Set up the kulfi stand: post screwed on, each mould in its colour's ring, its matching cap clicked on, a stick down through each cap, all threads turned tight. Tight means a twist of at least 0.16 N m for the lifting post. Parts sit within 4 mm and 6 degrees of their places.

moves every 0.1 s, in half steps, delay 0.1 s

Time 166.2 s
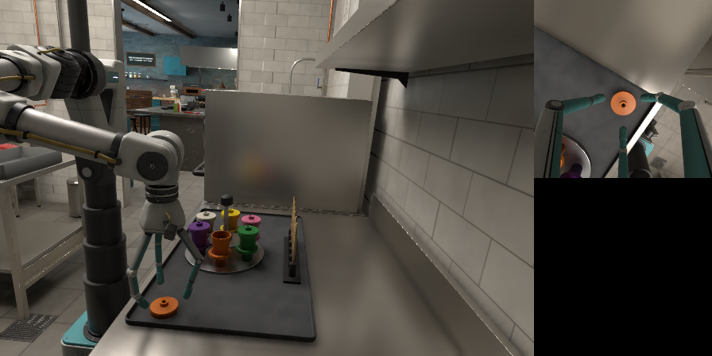C515 R454604394500600500400500506076t500455700i539522699m462522699e372505372

R498518502t500505500i496497500m504497500
R498538502
R496546502t500505500i496498500m504498500
R496538502t500505500i496498500m504498500
R498522504t500505500i496498500m504498500
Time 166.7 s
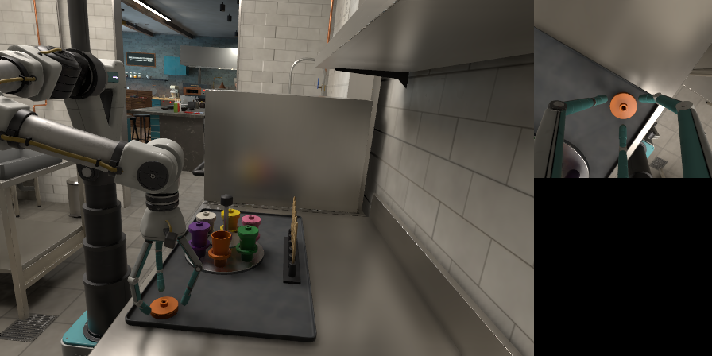C515 R454610394500600500400500506066t500461700i535520700m466520699e373507372

Rt500505500i496498500m504498500
Rt500505500i496498500m504498500
R498498502t500505500i496498500m504498500
Rt500506500i496497500m504498500
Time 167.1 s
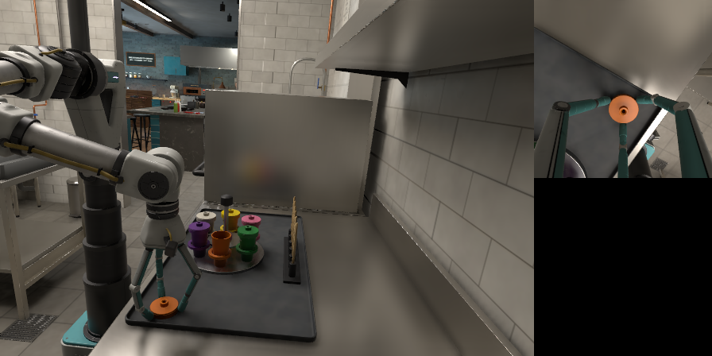C515 R454612394500600500400500506054t500468700i530517700m471517699e374507372

Rt500504499i494497499m505497499
Rt500510497i486492496m513492496
Rt500516495i478487493m521487494
R498490502t500517496m521487494
R498478502t500516496
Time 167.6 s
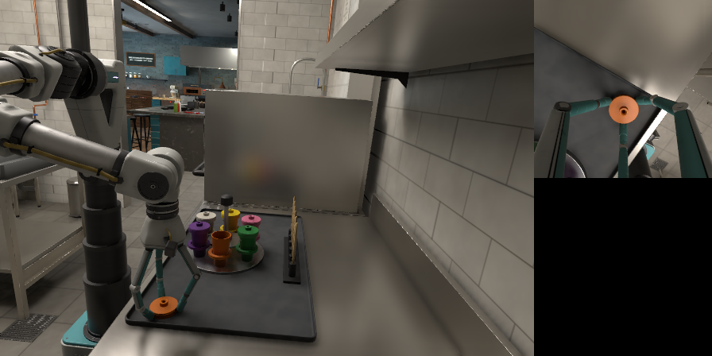C515 R454612394500600500400500506051t500470699i528517699m472517699e374507372

R503464512
R510454528
R521444549i480487494
R532432566e534496504
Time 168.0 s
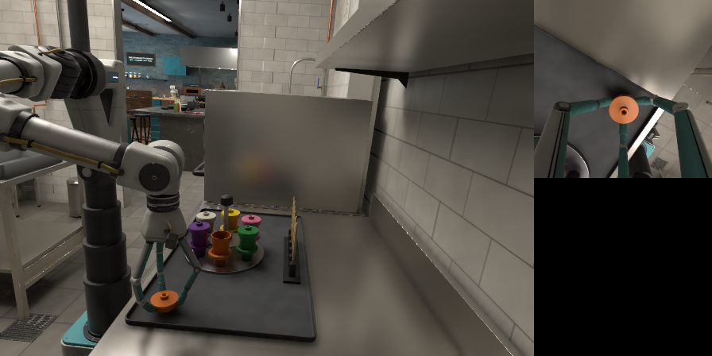C515 R455606396500600500400500506051t500470699i528517699m472517699e374507372

R536424578
R539420582
R541422586
R543426590
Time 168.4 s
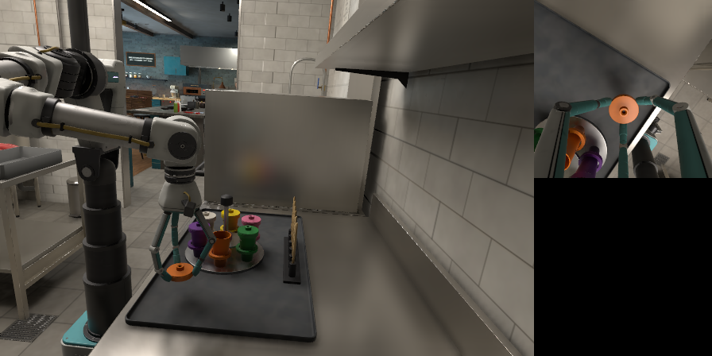C515 R462594408500600500400500506051t500470699i528517699m472517699e383507374

R545434594
R545442598
R545450598
R543456592
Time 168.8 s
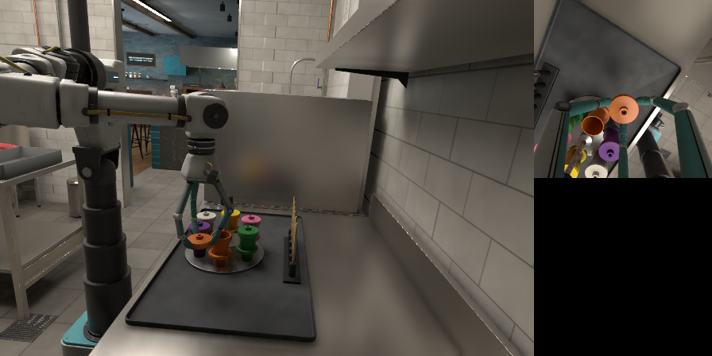C515 R470584424500600500400500506051t500470699i528517699m472517699e396508378

R536464580
R530472564e551498523
R519480545
R509488526
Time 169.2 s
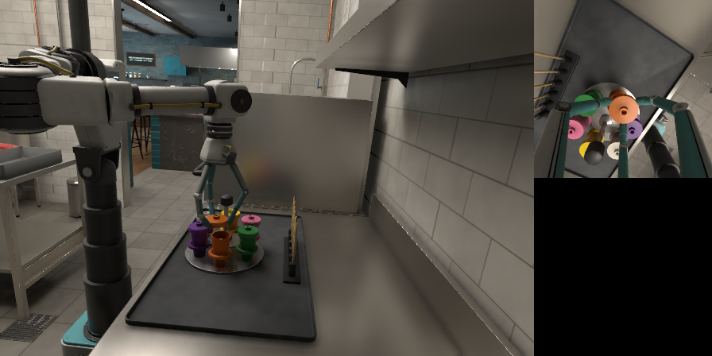C515 R476578436500600500400500506051t500470699i528517699m472517699e407508383

hold
hold
hold
R500516496504500498500
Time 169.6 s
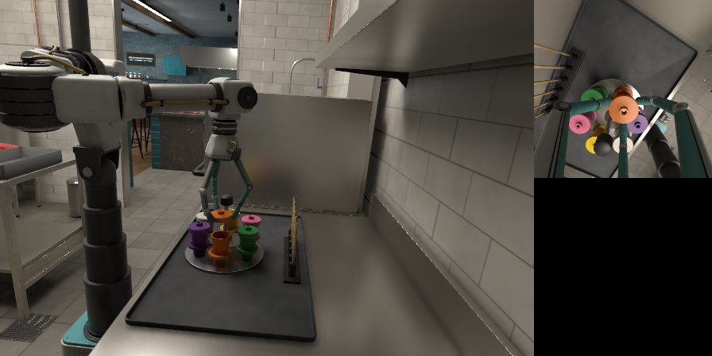C515 R477577438500600500400500506051t500470699i528517699m472517699e408508383

R502532492508500500500
R501540490514500499500
R500538492520500499500
R498532492526500499500
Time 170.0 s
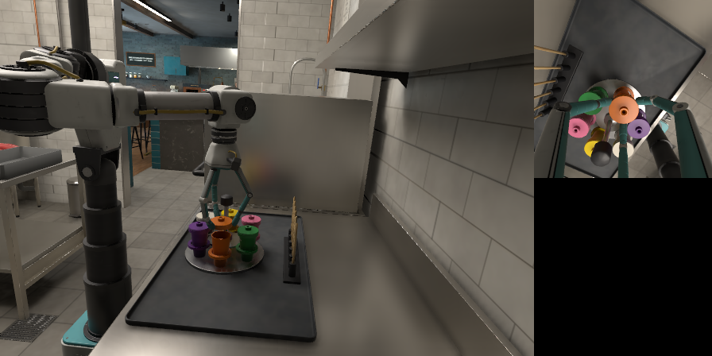C515 R478583437500600507400499506051t500470699i528517699m472517699e405510382

R498528492526500497500
R498520494520500497500
R498514500
R498506508
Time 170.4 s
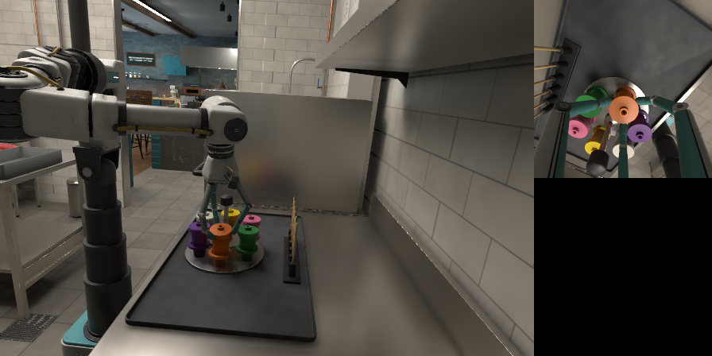C515 R477588437501598519400500505051t500470699i528517699m472517699e399512380

R501502514500500500500
R499500516494500500500
R499502516486500501500
R499502514480502501500
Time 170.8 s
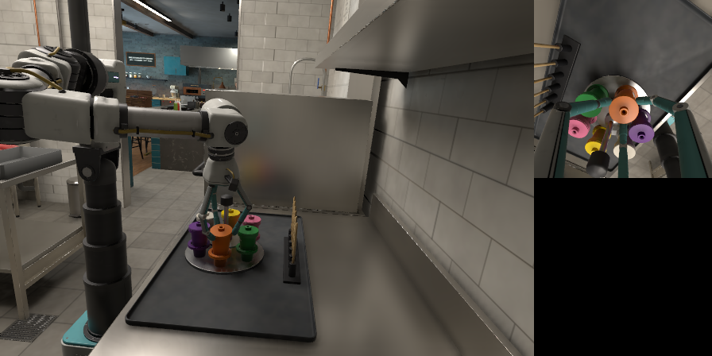C515 R478588438501599517400500506051t500470699i528517699m472517699e401513380

R499502514474500501500
R499504512476500501500i480486494m522488494
R498506508478500501500
R498506504
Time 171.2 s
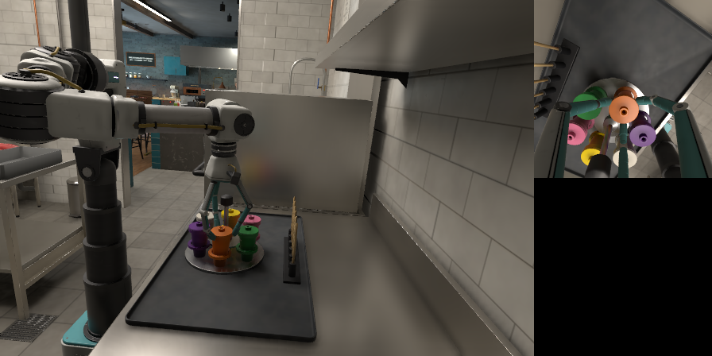C515 R478590439500600503400500506051t500470699i529516699m473517699e407513383

R496504500492500500500
Ri479487494m520487494
hold
hold
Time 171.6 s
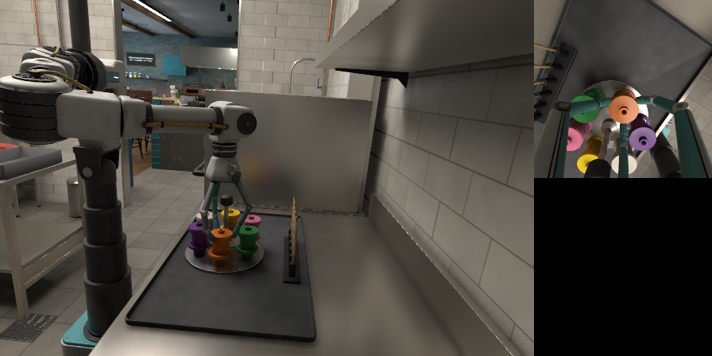C515 R478591439500600500400500506051t500470699i529517699m473517699e408513384

R498504502t500519495i474484492m525484492
R498510502t500530490i461477484m538476484
R496516502t500533489i458475482m541474482
R498522502i457474482m541474482
R498524502
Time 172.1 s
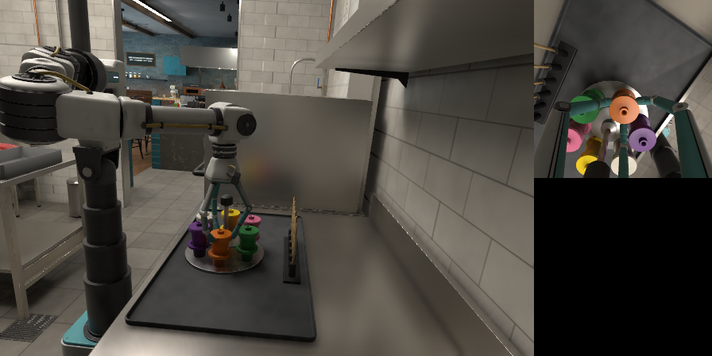C515 R477591439500600500400500506050t500471698i528517699m473517699e408513384

R498524502
Rt500533489i458475483m541475483
R498520502
R498508502
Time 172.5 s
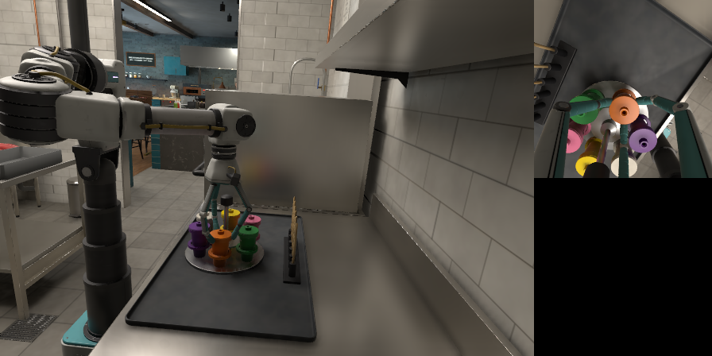C515 R477592439500600500400500506050t500471698i528517699m474518698e408513384

R498496502
R498494502
hold
hold
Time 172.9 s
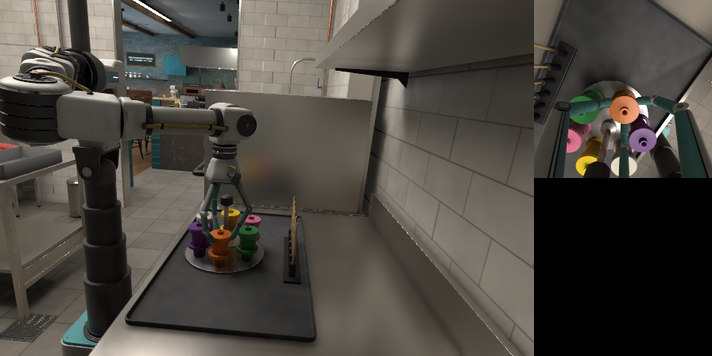C515 R477591439499600500400499506050t500472698i528517699m474518699e408513384

hold
R498496502500498498500t500529491i461477485m537476485
Rt500513496i482489495m517489495
R498498502500498500500t500499500i500500501m500501500
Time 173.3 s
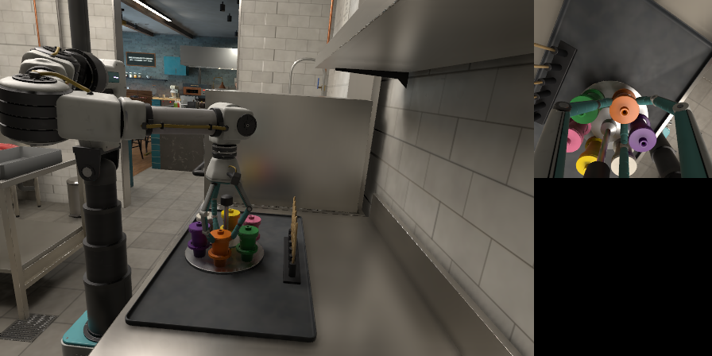C515 R478591439500600500400500505050t500471698i528518699m473518699e408513384

R498496502500498500500i501501500m500501500
R498492502t500499500i501501500m499501500
R498482502t500499500i501501499m499500500
R498468502t500497500i502501500m497501500
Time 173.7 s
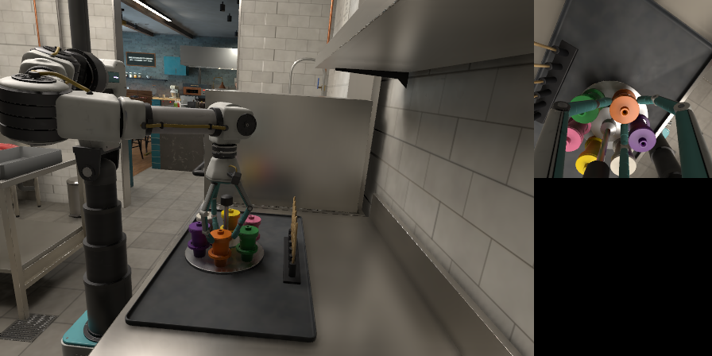C515 R478591438500600500400500504055t500469698i531519699m471520699e408513384

R498456504t500497500i503501500
R498464504t500496500i502500500
Rt500496501m498500500
hold
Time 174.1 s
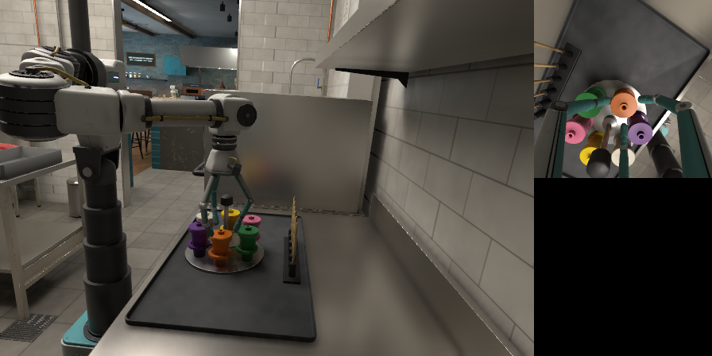C515 R478585439500600500400500504062t500465698i533520699m469520699e408511384

R498496502t500498501m498499501
hold
hold
R498474502t500506500i496497500m505497500
R500448502t500511500i491494500m510494500e498480496
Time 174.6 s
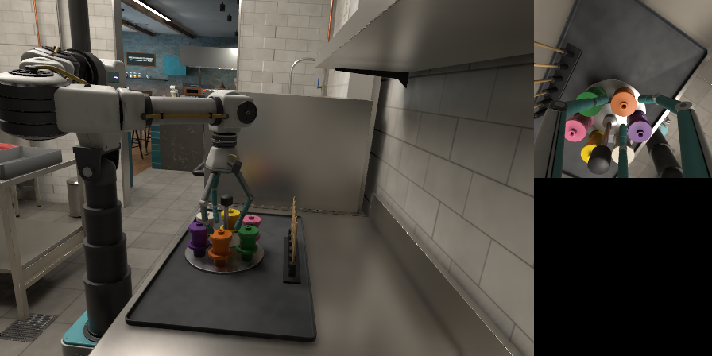C515 R477584439500600500400500504062t500464700i533519699m468519700e408511384

R512418501t500512500i490494500m511494500e510468501
R530404500t500512500i490494500m511494500
R562412499t500506500i490495500m509494500
R592432501500502500500t500505500i496498500m505497500
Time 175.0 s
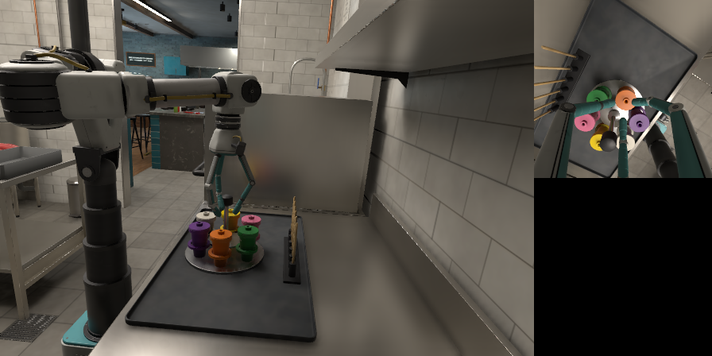C515 R482570438500600500400500504030t500479700i519511699m482511700e412506385

R613462512t500504500i496498500m503498500
R619486523t500504499i496498499m505497498
R622504537t500509497i488493496m513493495
R619516544t500501500i499499500m502499500
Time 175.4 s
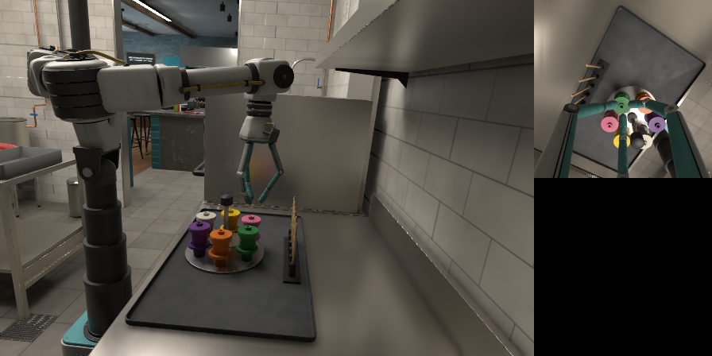C515 R502566441499600500400499505014t500485698i512507698m490506697e427505396

R611520546t500497501i503502502m495503502
R599520543
R580514536
R562510527
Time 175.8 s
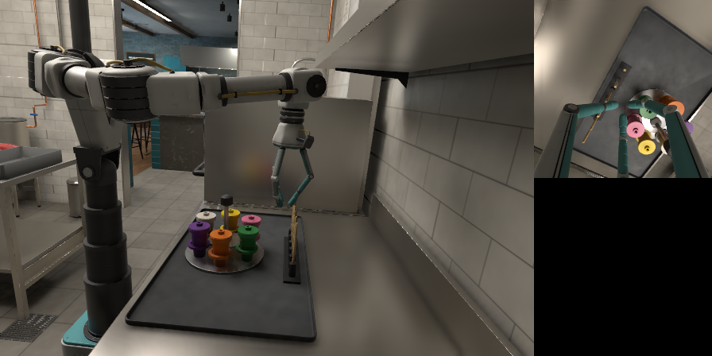C515 R520570448499600500400499505021t500483699i515509700m485508699e440505410

R537506518
hold
hold
hold
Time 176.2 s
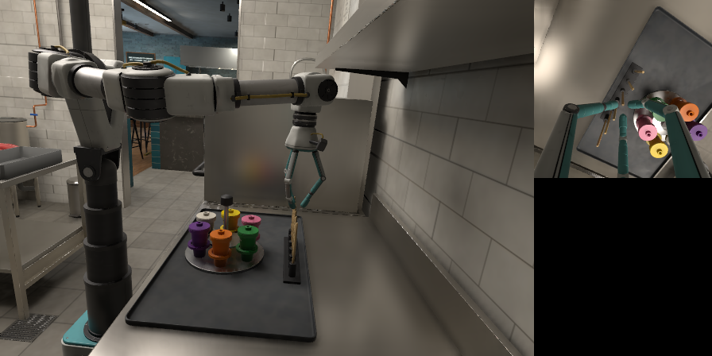C515 R525571450500600500400500505022t500483699i515509700m485509699e443505415

hold
hold
R498520502t500502500i498498500m502499500
R498544502t500504500i496497500m504498500
R498554500i495497500m504498500
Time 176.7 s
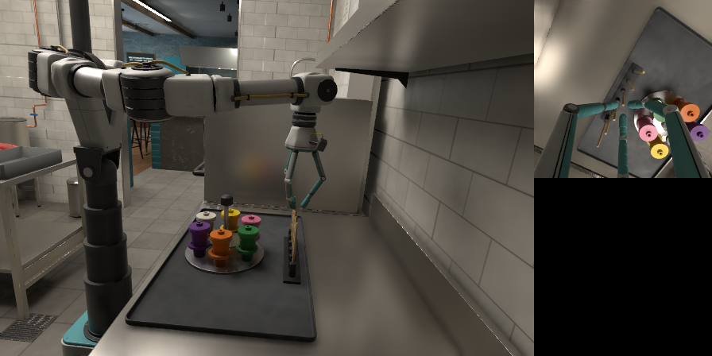C515 R525573450500600500400500505019t500484699i514508700m486508699e443506414

R498548502t500504500i495498500m504498500
R496532502t500504500i495498500m504498500
R496520502t500504500i495497500m504497500
Rt500504500i496497500m504497500
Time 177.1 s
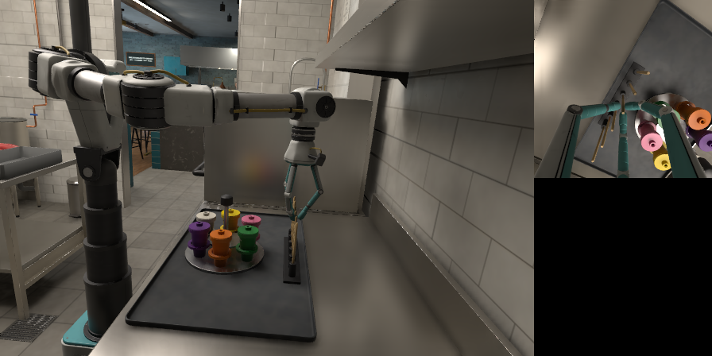C515 R525581449500600500400500505006t500490699i507504700m492505699e442510415

Rt500504500i496497500m504497500
Rt500501500i497498499m503499499
hold
hold
R498480504i498499499m502499499
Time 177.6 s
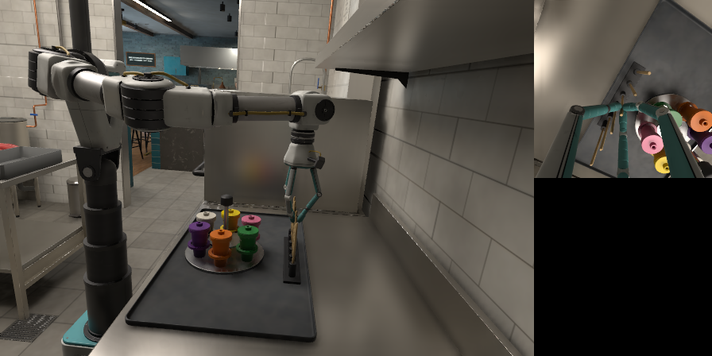C515 R525582449500600500400500505003t500490700i505503700m493504700e442510415

R498458504
R498432504
R496420502
R490416501
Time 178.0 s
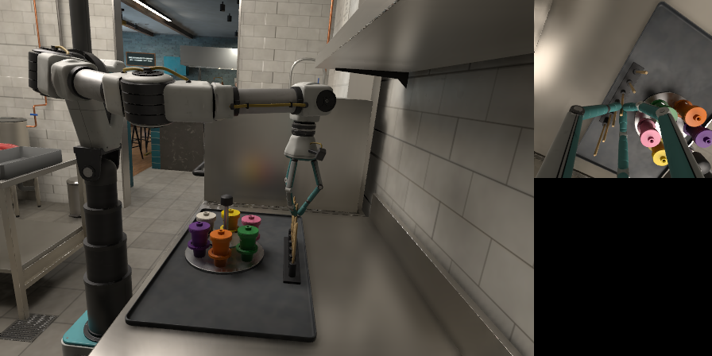C515 R525573449500600500400500505003t500490700i505503700m493504700e443506414

R478420499
R452426495t500502499i499499499m501498499
R421434490
R397444484
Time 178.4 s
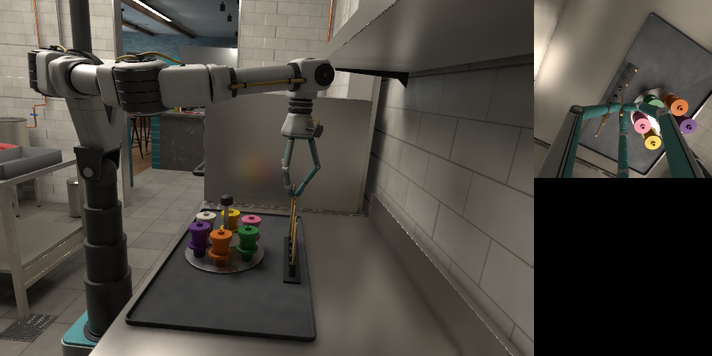C515 R519561449501600500400501505003t500490699i505503699m493504699e439501409

R385452482
R381458485
R381464489
R378474497
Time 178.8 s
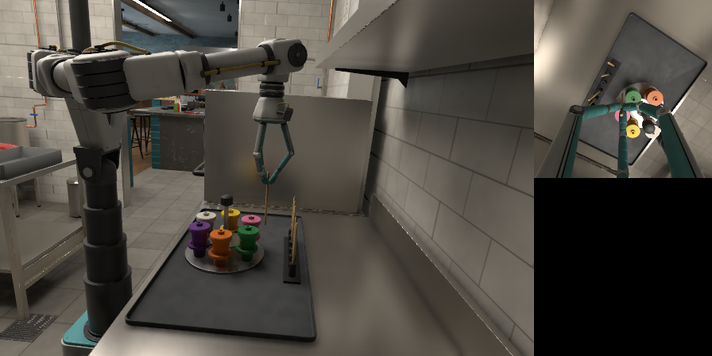C515 R500554445501600500400501505003t500490699i505503699m492504699e427500396

R376484503e427500442
R376494511e427500446
R379500517
R385504518
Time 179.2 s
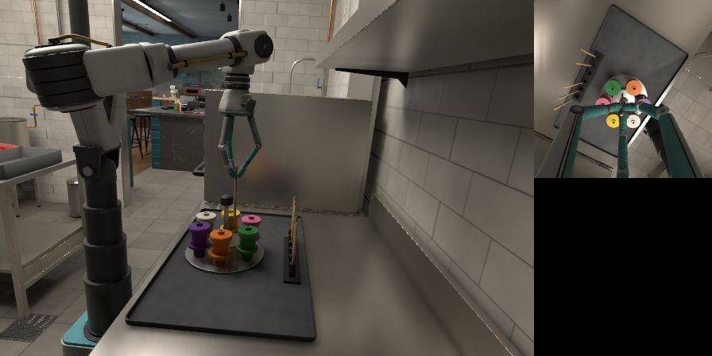C515 R479552446501600500400501505003t500490699i505503699m492504699e416500387

R395502518
R413502517
R433502514
R459500510
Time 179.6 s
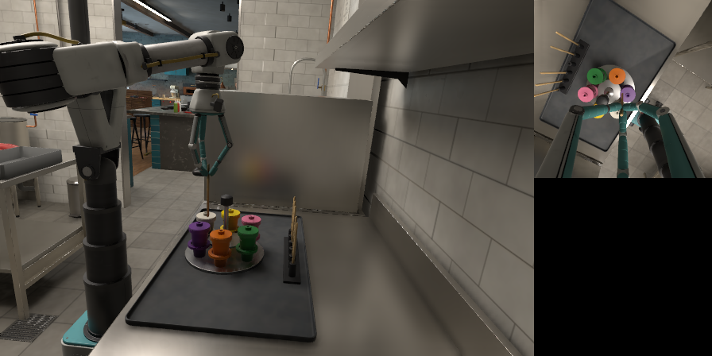C515 R463553448501600500400501505003t500490699i505503699m492504699e408500383

R480498505500502502500
hold
hold
hold
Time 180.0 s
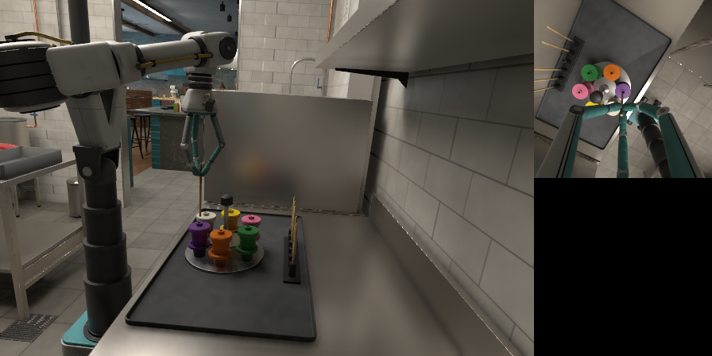C515 R461553449500600500400500506003t500490699i505503699m492504699e407501382

R496508500502500500500
R494516500
R494522498
R496522500
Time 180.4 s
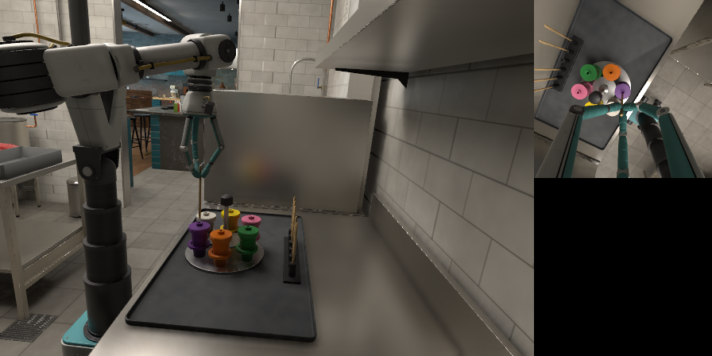C515 R461555448500600501400500506003t500490699i505503699m492504699e406501381

R498522502
R498522502
R498516502
hold
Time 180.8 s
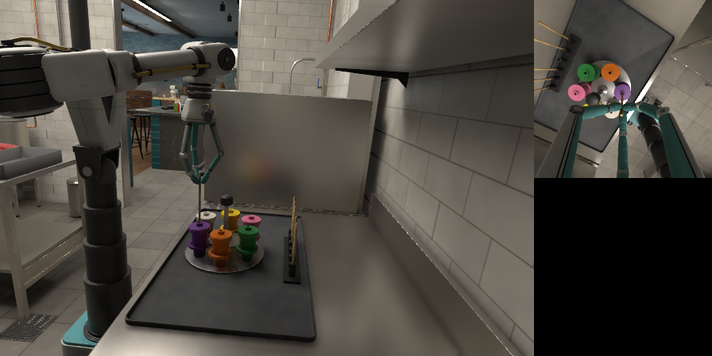C515 R461559448500600501400500506003t500490699i505503699m492504699e405503381

hold
hold
hold
R498522504
R498548504
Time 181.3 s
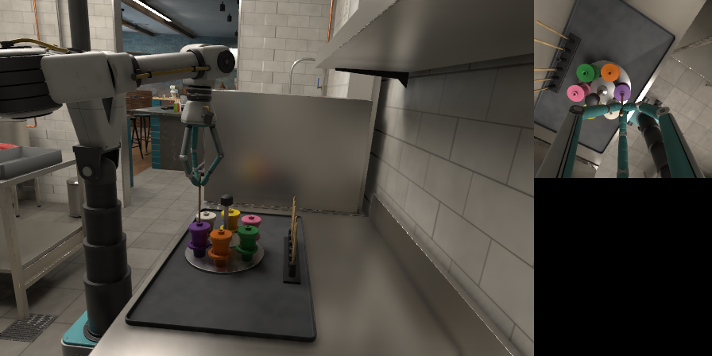C515 R461561448500600501400500506003t500490699i505503699m492504699e405503381

R498578502
R498594502
R498588502
R498570502
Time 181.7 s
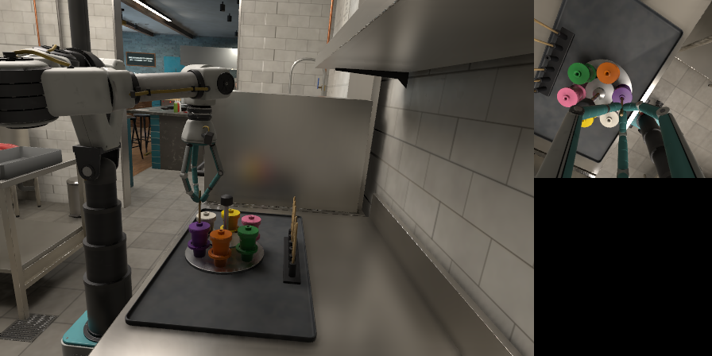C515 R461575448500600501400500506003t500490699i505503699m492504699e404508381

R498540502
R498518504
hold
hold
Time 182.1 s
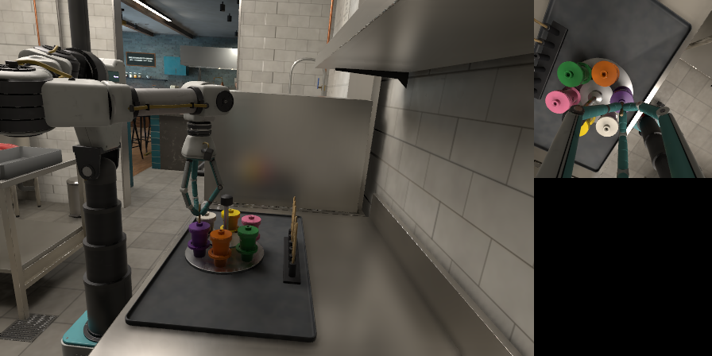C515 R461580448500600501400500506003t500490699i505503699m492504699e403510381

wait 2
R498496502500498498500t500501500i499500500
Rt500499500i500500501m500500501
R498498502500498500500i501500500m499501500
R498496502500498500500t500498500i502501500m498501500
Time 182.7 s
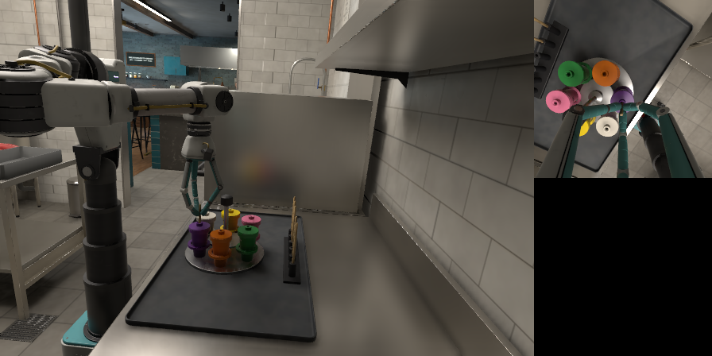C515 R461580448501600501400501505005t500489700i505503700m492504700e403510381

R498488502t500498500i502501499m498501499e494488494
R498476502t500496500i506504500m496502500
R496456502t500494500i508505500m494503500
R500440504t500496500
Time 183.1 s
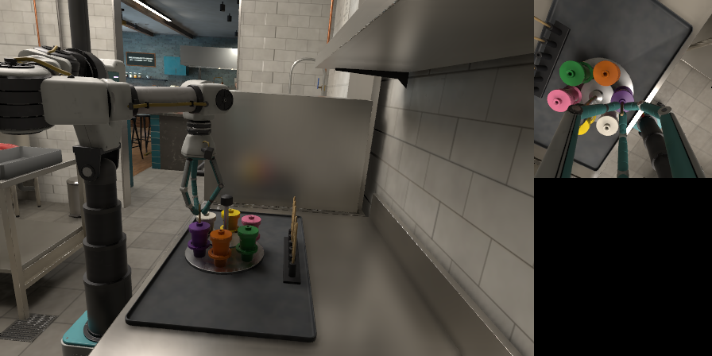C515 R461578448501600501400501504013t500486699i510506700m489506699e403508381

R512434507500502500500
R533436510498504502500
R563444515
R589450517
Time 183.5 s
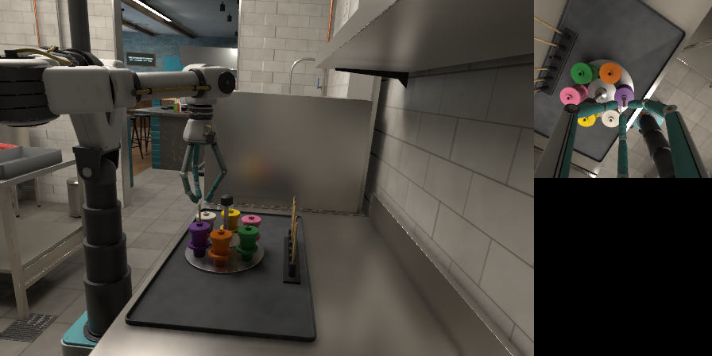C515 R464568449500600501400500506022t500483700i515509700m485508700e408505383

R605454522
R611458524
R613466524
R615478524
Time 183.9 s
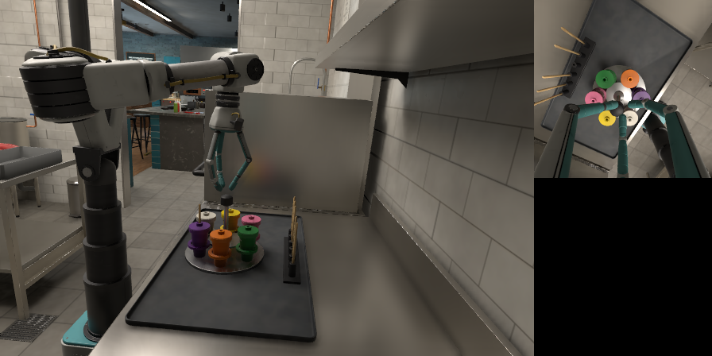C515 R482561452499600501400499506022t500483700i515509700m485508700e422504392

R615498524
R615518524
R613534522
R609542522
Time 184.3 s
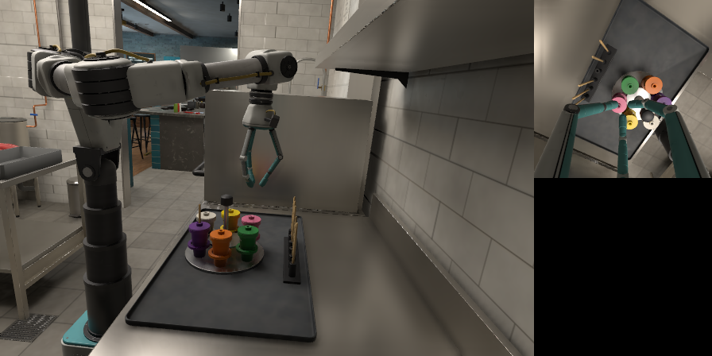C515 R502561456499600500400499506022t500483700i515509700m485508700e435504404

R601542520
R591538519
R575532516
R557524511
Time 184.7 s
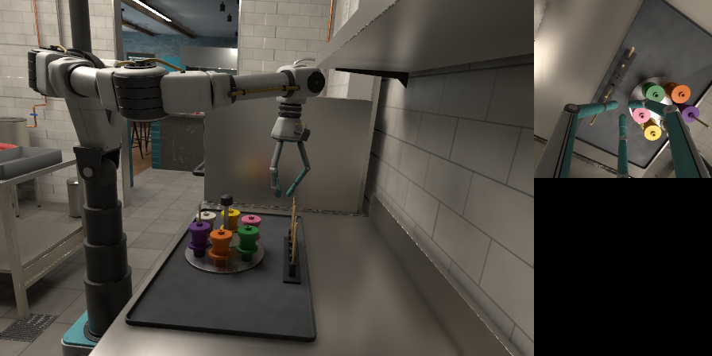C515 R519568459499600500400499506022t500483700i515509700m485508700e444505416

R533514508
hold
hold
R498496502500498498500
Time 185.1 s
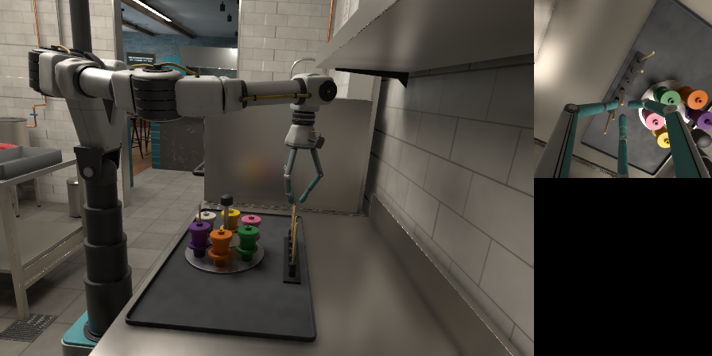C515 R525571460499600500400499506022t500483700i515509700m485508700e446506419

hold
hold
hold
R498522502t500505500i495497500m505498500
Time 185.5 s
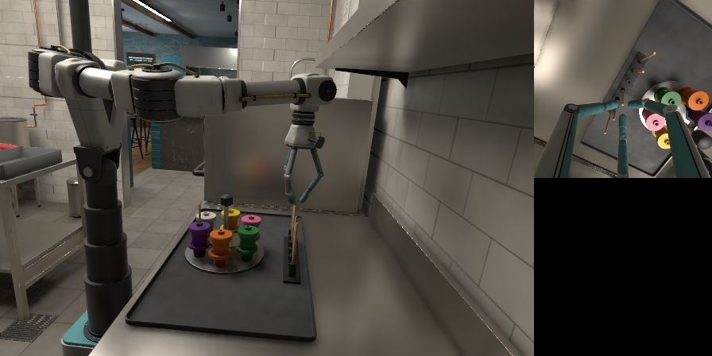C515 R525571460500600500400500505022t500483700i515509700m485508700e446505419

R500544502
R500556502t500505500i495497500m505498500
R498548502t500505500i495497500m504497500
R496534502t500505500i495497500m504497500
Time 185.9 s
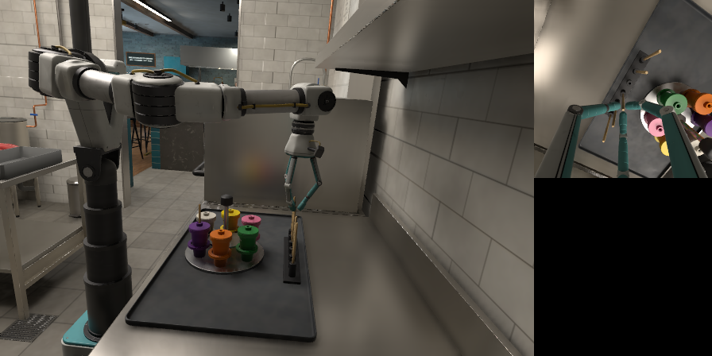C515 R526579460500600500400500505008t500490700i508505700m491505700e446509420

R496518502t500505500i495497500m504497500
R498508502t500501500i499499500m501500500
Rt500502499i497498498m504498498
hold
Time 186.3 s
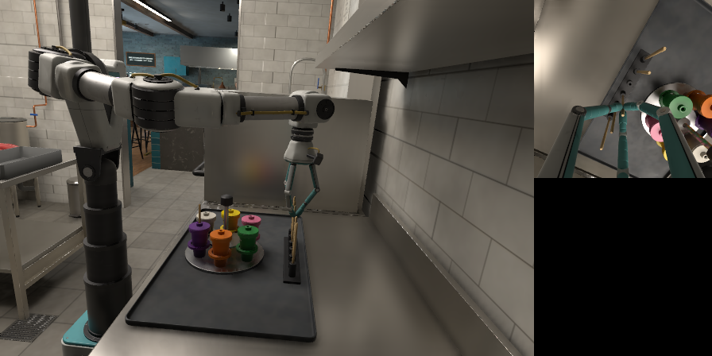C515 R526582460500600500400500505003t500492700i506503700m492505700e445510420

Ri497499499m503498499
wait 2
R496480502
R496458502
R498434502
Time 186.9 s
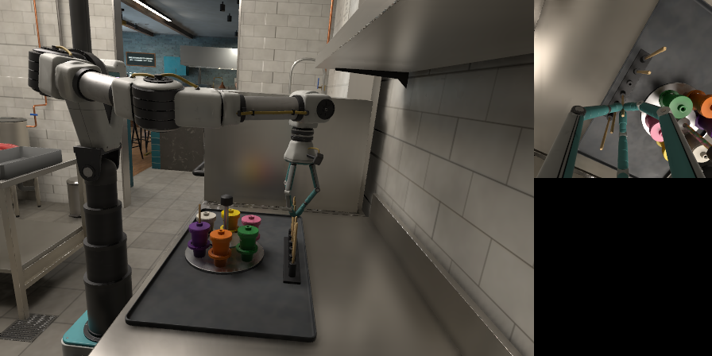C515 R526580459500600500400500505003t500492699i506504700m492505700e445509419

R496420504
R490416507
R478420509
R453426515
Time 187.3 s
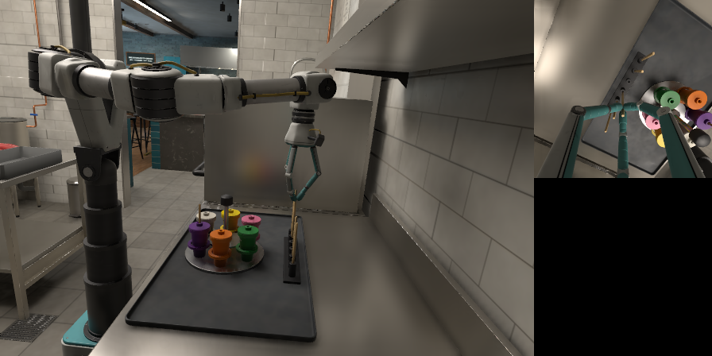C515 R524567460500600500400500505003t500492699i506504700m492505700e446503418

R423434522
R401444530
R390452532e463490448
R384460532e461488448
